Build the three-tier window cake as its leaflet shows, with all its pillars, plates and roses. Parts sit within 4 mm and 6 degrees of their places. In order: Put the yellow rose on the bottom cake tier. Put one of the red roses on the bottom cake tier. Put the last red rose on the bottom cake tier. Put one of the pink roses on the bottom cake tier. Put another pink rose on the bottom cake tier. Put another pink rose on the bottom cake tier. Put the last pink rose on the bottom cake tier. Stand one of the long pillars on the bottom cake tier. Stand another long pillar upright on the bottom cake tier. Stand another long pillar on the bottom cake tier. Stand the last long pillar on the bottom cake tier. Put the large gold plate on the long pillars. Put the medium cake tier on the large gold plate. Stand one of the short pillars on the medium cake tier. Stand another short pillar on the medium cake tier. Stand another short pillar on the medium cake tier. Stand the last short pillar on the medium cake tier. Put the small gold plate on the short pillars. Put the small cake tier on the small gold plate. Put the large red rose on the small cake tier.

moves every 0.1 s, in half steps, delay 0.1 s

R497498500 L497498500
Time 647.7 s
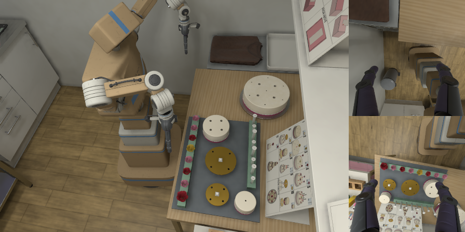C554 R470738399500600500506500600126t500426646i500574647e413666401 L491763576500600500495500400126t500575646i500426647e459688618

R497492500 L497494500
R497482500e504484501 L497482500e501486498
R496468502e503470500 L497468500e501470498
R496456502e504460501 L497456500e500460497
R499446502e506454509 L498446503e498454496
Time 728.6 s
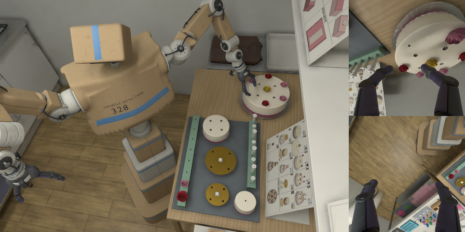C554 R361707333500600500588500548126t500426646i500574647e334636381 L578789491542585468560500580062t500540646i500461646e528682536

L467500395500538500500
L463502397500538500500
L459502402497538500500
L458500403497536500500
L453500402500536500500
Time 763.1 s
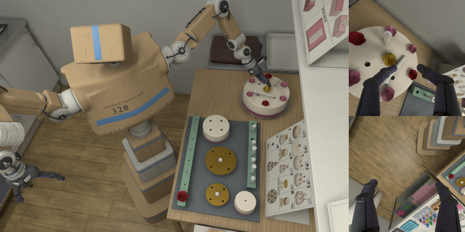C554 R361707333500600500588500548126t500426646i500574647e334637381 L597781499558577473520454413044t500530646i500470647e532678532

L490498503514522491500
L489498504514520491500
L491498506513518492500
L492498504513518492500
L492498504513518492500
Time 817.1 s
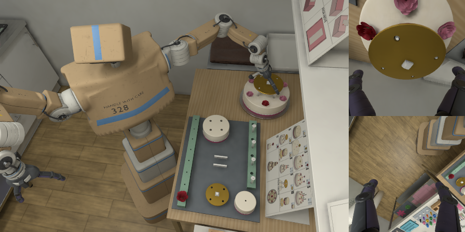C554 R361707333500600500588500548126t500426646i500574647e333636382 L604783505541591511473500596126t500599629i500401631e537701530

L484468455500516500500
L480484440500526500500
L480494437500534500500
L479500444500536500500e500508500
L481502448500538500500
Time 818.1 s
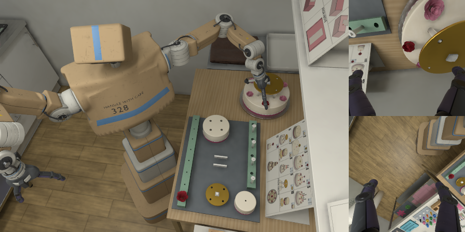C554 R361707333500600500588500548126t500426646i500574647e334636382 L595781476540591487533499595126t500599629i500401631e539701528

L470504450497540500500
L469504454498538499500
L465506456500538500500
L461506458499538502500
L459506462499538502500e501506498
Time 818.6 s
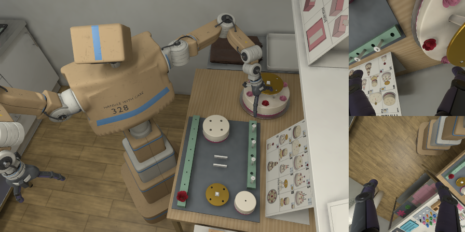C554 R361707333500600500588500548126t500426646i500574647e334636382 L585784461531591472567500574126t500599629i500401631e540700526

L456506465500538500500
L453506470498538499500
L450506473499538502500
L448504476499538502500
L447504480500538500500
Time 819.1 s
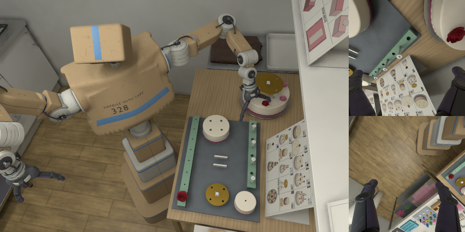C554 R361707333500600500588500548126t500426646i500574647e333636382 L574786454521591464587500549126t500599629i500401631e541701526

L445506486500538500500
L444506488499538502500
L443506492499538502500
L444504495500538500500e495504506
L441504498500538500500
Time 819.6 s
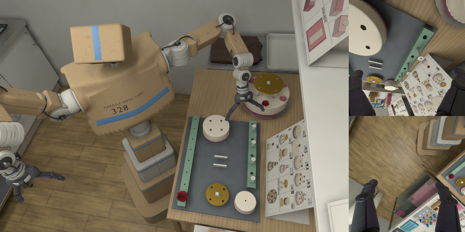C554 R361707333500600500588500548126t500426646i500574647e333636382 L559788450506591459599500515126t500599629i500401631e540701527

L443504499499536502500
L442506504499538502500
L442506507499538502500
L445506506500538500500
L442508507500538500500
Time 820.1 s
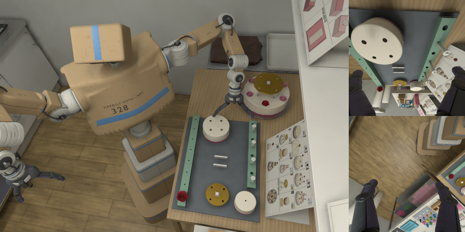C554 R361707333500600500588500548126t500426646i500574647e333636382 L544791451492591459598500480126t500599629i500401631e540700527

L442510507500538500500
L445514506500538500500
L441526508499536502500
L443536509499530502500
L461540506500520500500
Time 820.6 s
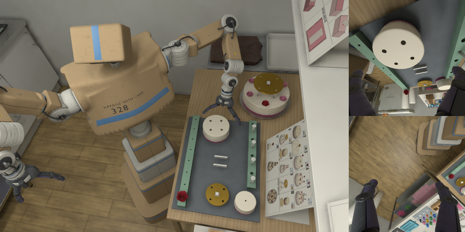C554 R361707333500600500588500548126t500426646i500574647e333636382 L528797453478591464586500449126t500599629i500401631e543700522

L480538503
L493522502500502500500
hold
hold
hold
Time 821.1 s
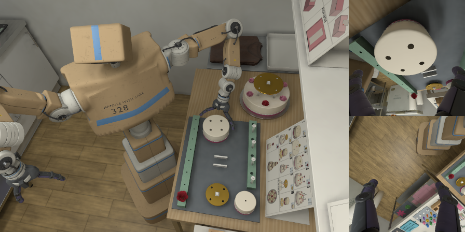C554 R361707333500600500588500548126t500426646i500574647e333636382 L526803453477591465584500445126t500599629i500401631e546701518

hold
L499514502t500493505i500506503
L496532502
L495536504t500494505i500506503
L498530503t500497503i500505504
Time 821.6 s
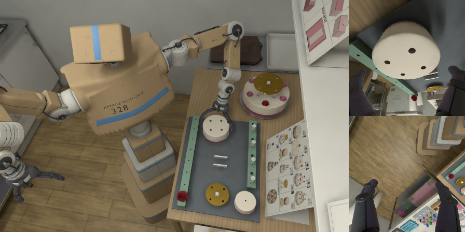C554 R361707333500600500588500548126t500426646i500574647e333636382 L525808453477591465584500445126t500592634i500408634e549702513

L499518502t500497503i500505504
Lt500495504i500505504
Lt500495504i500506504
Lt500494504i500506504
Lt500494504i500505504
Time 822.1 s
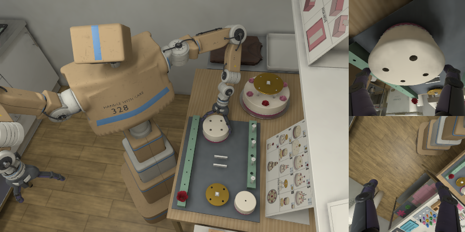C554 R361707333500600500588500548126t500426646i500574647e333636382 L525811453477591465584500446126t500585640i500415640e550703511

Lt500495503i500505503
Lt500496503i500501501
L499498502t500491504i500518507
Lt500479507i500536510
Lt500469508i500553509
Lt500469508i500551508
L499498502t500469508i500551508
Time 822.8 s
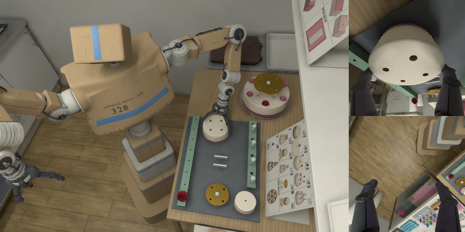C554 R361707333500600500588500548126t500426646i500574647e333636382 L525811453477591465584500445126t500579643i500421643e550703511

hold
hold
hold
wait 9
L499488502
L499466502498498499500
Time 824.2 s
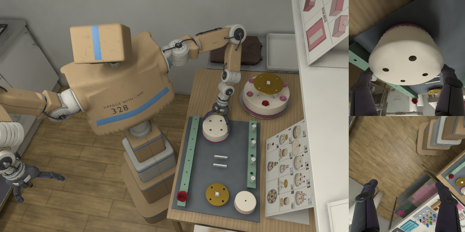C554 R361707333500600500588500548126t500426646i500574647e333636382 L525810454477591465584501446126t500579643i500421643e549702512

L508438506498492499500e473480555
L523414520500480500500e456468575
L540408533500470500500
L556416539500466500500
L566432545500464500500
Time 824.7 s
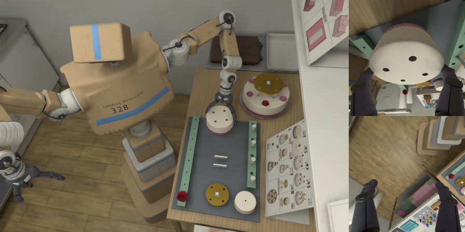C554 R361707333500600500588500548126t500426646i500574647e333636381 L534790459485591461593500463126t500579643i500421643e536695531

L574442551500462500500
L577448553500460500500
L576450555500462500500
L578450556500462500500e466488522
L579450555500460500500
